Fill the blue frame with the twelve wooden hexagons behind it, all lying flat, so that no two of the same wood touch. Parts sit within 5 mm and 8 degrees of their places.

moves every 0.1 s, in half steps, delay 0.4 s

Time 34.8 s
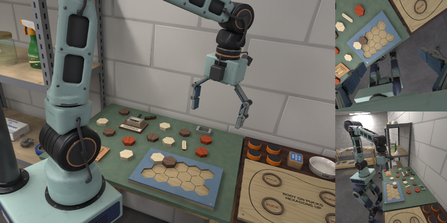C528 R542585407501600500574500433138e461498377

hold
B501502505
B502506518
B504511534
B505517549
B506520559
B507522565
B507522565
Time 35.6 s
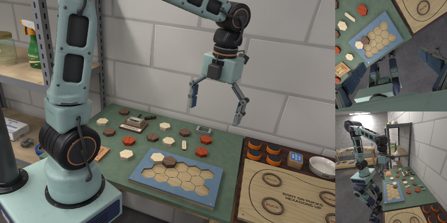C528 R540585412501600500577500436138e460498378

B506520560
B505517551
B504512537
B502506519
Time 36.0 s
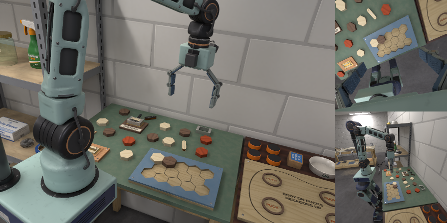C528 R524585437501600500587500451138e453498388

hold
hold
hold
hold
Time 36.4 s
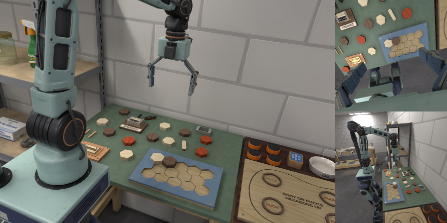C528 R510585453501600500593499463138e444498396

hold
R512514508500502500460
R527532521500504500460
R543550533500510500460
R551560540500516500460
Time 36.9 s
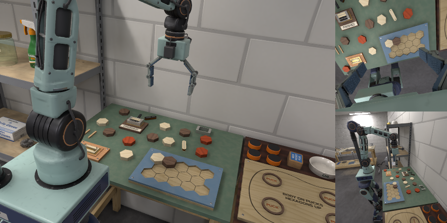C528 R509585453501600500593500464138e444498396

R557566544500520500460
R559568546500522498465
R559570548502522498500
R559570548502520498500
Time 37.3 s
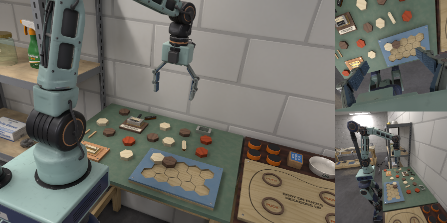C528 R514591458500600500592500460120e448500404

R559570546500520500500
R559570546502522498500
R557570546502522498500
R557568546502520498500
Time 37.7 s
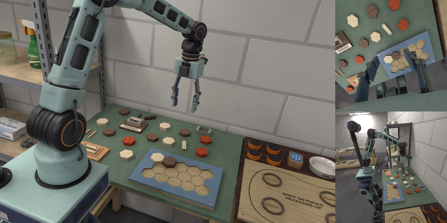C528 R527606468500600500584500446072e458507421

R557570546502520498500
R557570546500520498500
R557570546500520498500
R555568544502522498500
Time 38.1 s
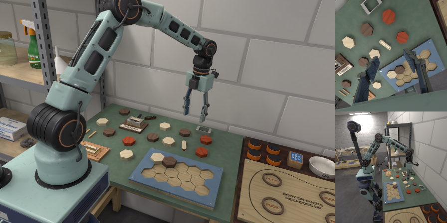C528 R540621477500600499575500433072e470520435

R547560537502522500500
R535546529502520500500
R521532519502514498500
R512518510502508498500
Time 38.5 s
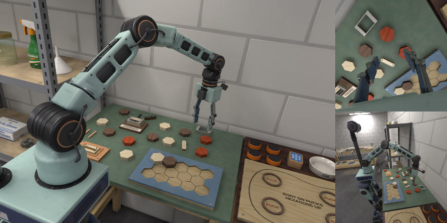C528 R553637487500600499564499423072e482538445

R506508504
hold
hold
hold
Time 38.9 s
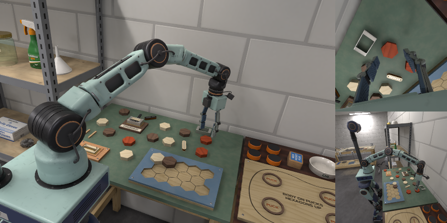C528 R561648493499600499552500414072e490554448

R496518502
R494536504
R494540504
R498530502500500498492
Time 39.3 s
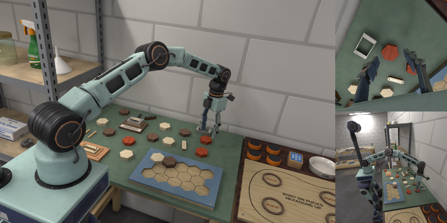C528 R562649494500600500551500414072e491555448

R500520498
R500510498
hold
hold
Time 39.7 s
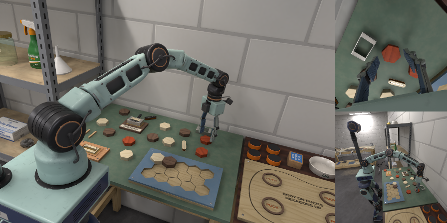C528 R561655495500600500551500414072e491557449

R500500500500500500479
R500500500
hold
hold
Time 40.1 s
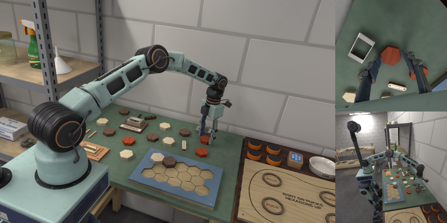C528 R561658494500600500551500414064e491558450

R500496500
R498480494500502500500
R497462482
R489450458500506500500
